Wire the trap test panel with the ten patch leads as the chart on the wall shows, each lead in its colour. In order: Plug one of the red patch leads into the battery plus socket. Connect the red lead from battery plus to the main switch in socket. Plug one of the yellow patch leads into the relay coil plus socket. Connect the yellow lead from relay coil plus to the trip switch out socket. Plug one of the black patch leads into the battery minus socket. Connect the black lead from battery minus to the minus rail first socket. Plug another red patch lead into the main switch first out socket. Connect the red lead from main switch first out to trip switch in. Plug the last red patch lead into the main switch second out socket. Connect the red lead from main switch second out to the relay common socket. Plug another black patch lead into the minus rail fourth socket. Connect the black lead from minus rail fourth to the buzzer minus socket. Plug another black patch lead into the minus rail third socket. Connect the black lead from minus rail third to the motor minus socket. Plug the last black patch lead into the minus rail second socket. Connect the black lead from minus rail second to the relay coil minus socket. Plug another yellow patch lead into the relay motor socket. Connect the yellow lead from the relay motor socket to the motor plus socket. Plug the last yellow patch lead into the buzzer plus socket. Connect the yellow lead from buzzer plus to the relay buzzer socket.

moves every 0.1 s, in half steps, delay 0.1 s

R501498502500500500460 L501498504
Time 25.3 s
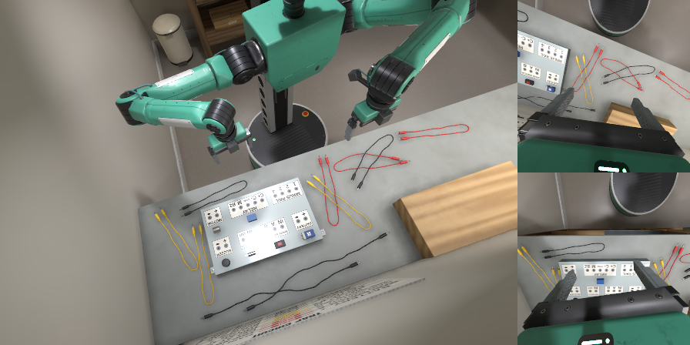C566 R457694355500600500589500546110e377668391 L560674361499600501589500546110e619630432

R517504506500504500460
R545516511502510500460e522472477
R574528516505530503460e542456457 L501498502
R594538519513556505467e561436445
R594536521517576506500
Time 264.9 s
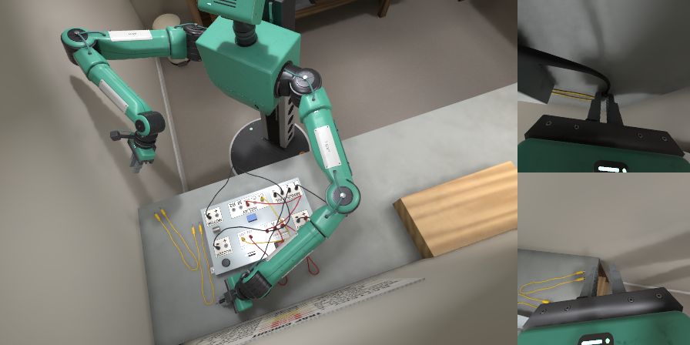C566 R361706350442571460443500582022e332645439 L439755238435570472539500408011e543694315

hold
L502470508
L503438514
L505402522499502498500
L505386529495504494500
L512384537480510479500
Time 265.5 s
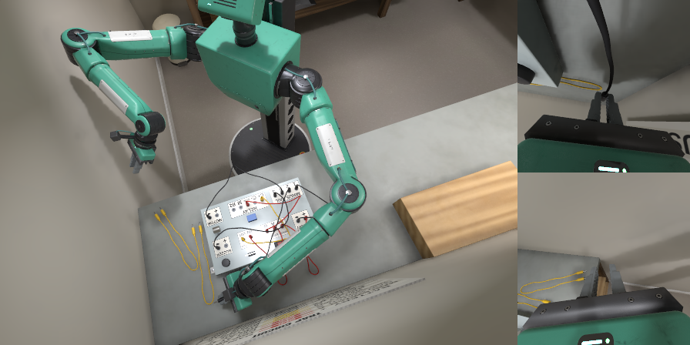C566 R361706350442571460443500582022e332645439 L440745241435571472539500408011e547688315

L516400550468516463500e518414509
L522418570461522450500e514418511
L528438587460526444500e513434512
L533462600462528438500e511444512
L535480610466530437500e501446511
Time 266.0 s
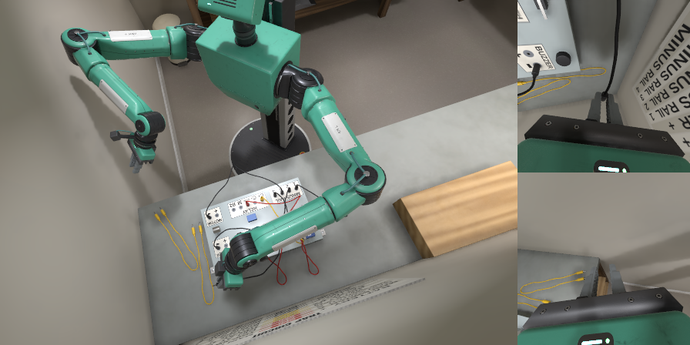C566 R361706350442571460443500582022e332645439 L445721256455580460517463409011e554669318

L536492616471532434500
L536498621476532431500
L537500622482530429500e457450499
L537500622486530429500e448444499
L538498624491530428500e433444500
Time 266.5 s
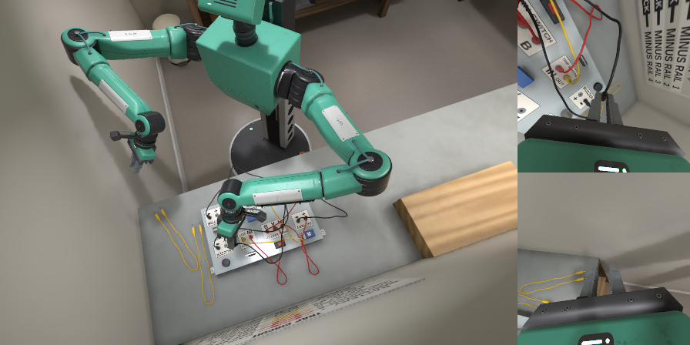C566 R361706350442571460443500582022e332645439 L455718285491584446464447423011e552656320

L539500621496530426500e421444499
L536506612500526428500e411452498
L532514603504524433500e402466498
L525524586507520443500e407482498
L521532568507514456500e419496496
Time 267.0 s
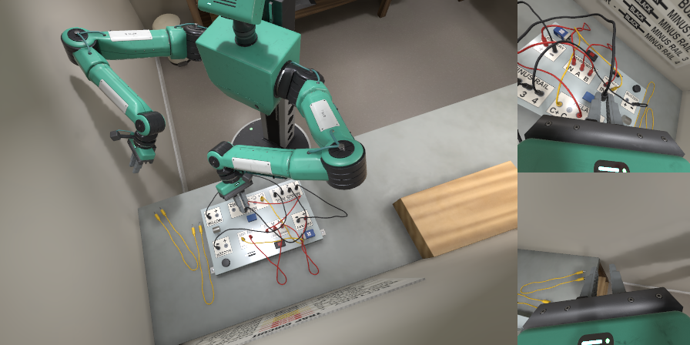C566 R361706350442571460443500582022e332645439 L465719315527575440422481441011e532643321

L515542553505506475500
L512550541504502489500
L507554528
L504550516
L503540510
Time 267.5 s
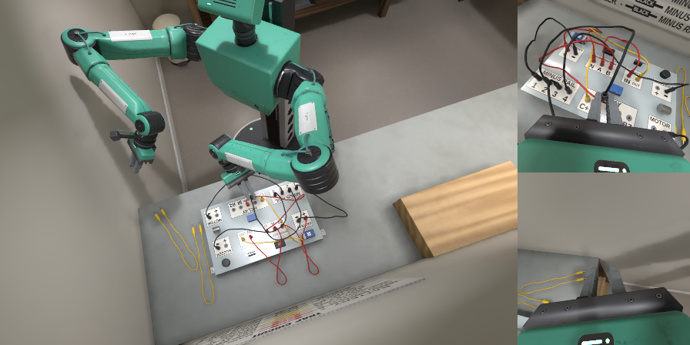C566 R361706350442571460443500582022e332645439 L468730327538570440416500446011e517646319

L502526508
L502514504
hold
hold
hold
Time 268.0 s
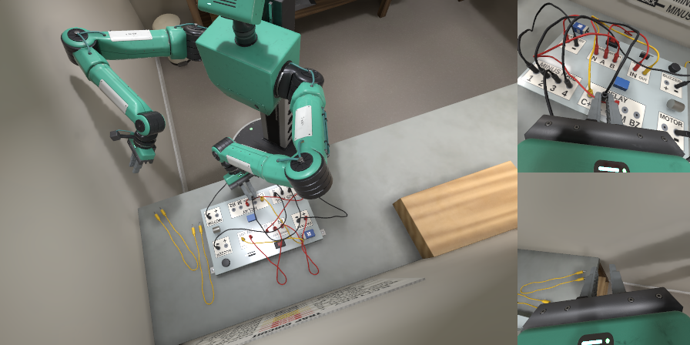C566 R360706350442571460443500582022e332645439 L469737329538571440416500446011e515650317

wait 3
L503508496499500498500
L505516493496500496500
L504520494
L501518497e487510497
L502518499e490506498
